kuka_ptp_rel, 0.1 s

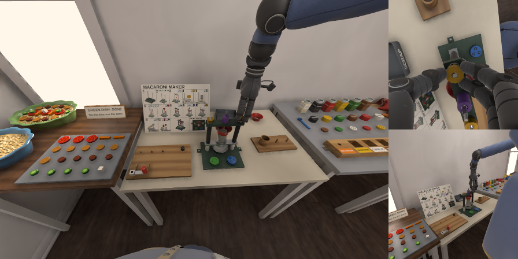R joints 135 33 -119 120 -69 30 2, 641 -137 242, 0 1 -100, -99 15 0, 20, tips 0 -22 176, 15 21 177, -15 20 178. Torso joints 545. Head 8 42. Camera 139 7 588, 74 11 -67, 14 -99 0

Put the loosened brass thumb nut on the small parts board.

PTP_REL {A1 0.78, A2 -0.39, A3 -0.97, A4 -0.03, A5 0.91, A6 0.41, A7 -10.10}
GRIP(4.6)
SET_torso({t1 -1.4})
